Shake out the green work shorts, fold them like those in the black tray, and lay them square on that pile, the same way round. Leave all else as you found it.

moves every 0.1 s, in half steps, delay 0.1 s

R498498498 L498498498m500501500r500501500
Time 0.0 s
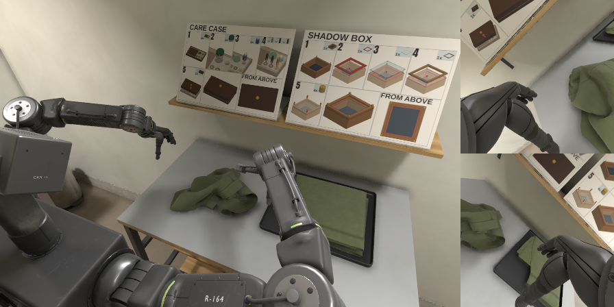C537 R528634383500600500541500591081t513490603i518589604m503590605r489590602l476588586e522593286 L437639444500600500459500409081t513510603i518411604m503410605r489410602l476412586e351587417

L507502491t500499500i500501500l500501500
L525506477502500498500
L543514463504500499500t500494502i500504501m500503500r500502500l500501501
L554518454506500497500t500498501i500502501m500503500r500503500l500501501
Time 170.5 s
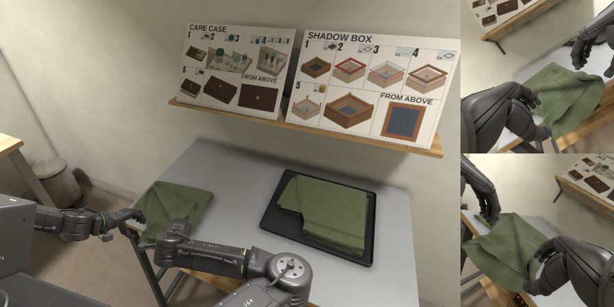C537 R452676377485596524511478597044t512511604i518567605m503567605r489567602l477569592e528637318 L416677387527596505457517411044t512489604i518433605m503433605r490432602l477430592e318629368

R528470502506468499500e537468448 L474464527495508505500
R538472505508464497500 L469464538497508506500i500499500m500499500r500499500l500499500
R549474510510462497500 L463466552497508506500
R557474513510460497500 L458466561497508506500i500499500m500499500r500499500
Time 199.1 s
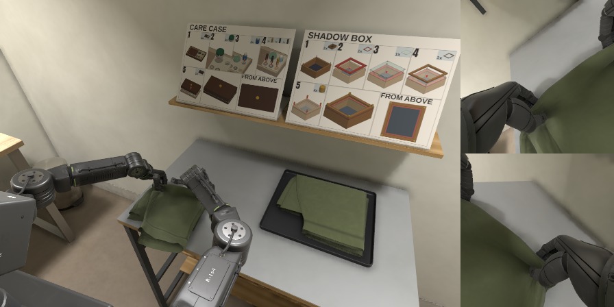C537 R466691430487599492535512593006t514534602i518553605m503553605r489551603l476551592e496640343 L423690445505599486468488406006t516466602i518448605m504449605r490451603l477451592e356627383

R501488496 L499490496
R501476496 L499478496502500500500
R501466496502500498500i500489497l501499500 L499468496
R499458496e506476503 L499460494
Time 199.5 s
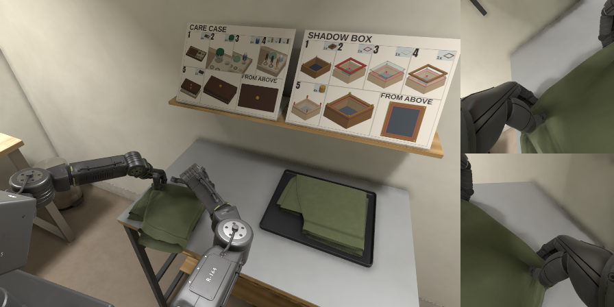C537 R466688430488599492535512593005t514535602i518553605m503552604r489550603l476550592e497639343 L423688445505599486468488406005t515466602i518449605m504450604r489451603l476452592e355626383

R499454494m501495499r500497499 L499454492502498498500
R497450492504500499500t500514494l500499500 L497450492504498499500e492474499
R498448488504500499500i499489496 L496446487
R498444484506500499500m500495498l500498500 L496444485506500499500
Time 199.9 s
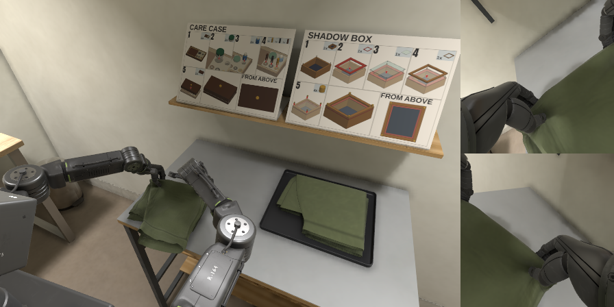C537 R465680429489599494535509593005t515535602i518552605m504551605r489549603l477550592e499635343 L423681444505599488469490406005t515466602i518449605m504450604r489452603l476452592e352622383

R497442479506500499500e521460495 L497440479506500499500
R495438477506500499500e521448495 L495440475506500499500
R495440473506500499500e521442493 L493438473506498499500e486482498
R493442473504500499500e519444490 L494442471506498497500e475472491
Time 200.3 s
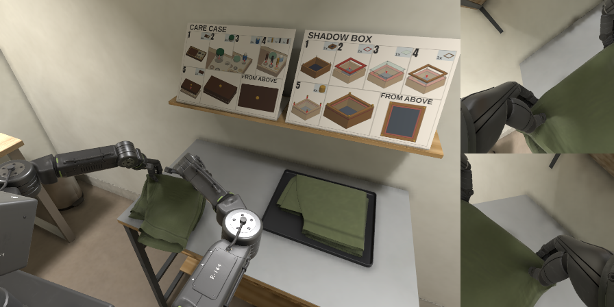C537 R464671426490599498535506593005t515534603i518552605m503551605r489549603l476548592e504627341 L422671441506599492469494405005t515466602i518449605m504450604r489452603l476452592e348617382

R496444471504500497500r501497499e518442488 L494444471
R493446473504500497500e511442491 L494446471506500497500
R494450471506500497500e511444489 L492452471
R493454473e512448485 L491454473506500499500
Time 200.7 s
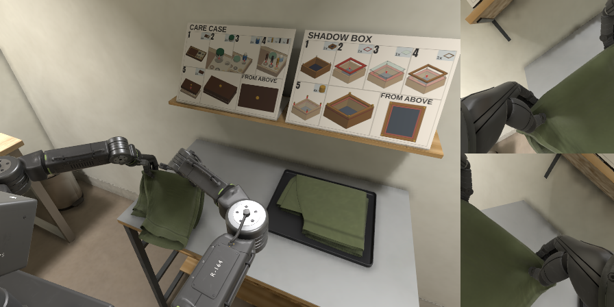C537 R464662422492600501535502593005t515534603i518552605m503551605r490548603l477548592e507618339 L421662437508600495469498405005t515466602i518449605m504450604r489452603l476452592e343612380

R493458473504500499500e510456487 L493460473
R495462475504500499500e508458487 L493462475504498499500
R495466475504500499500e505462489 L493466475504498499500
R495472479e503468490 L495470479
